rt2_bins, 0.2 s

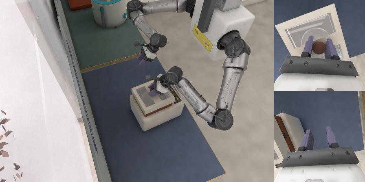R 477 -27 251, 58 -6 -81, -10 -100 0, 38. L 505 206 256, 54 -25 -81, -42 -91 0, 34. Base. Camera 802 813 1206, -19 -55 -82, -94 35 -2

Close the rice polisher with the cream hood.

0 128 128 128 128 128 128 153 128 128 120 128 128 128 255 128 128 128
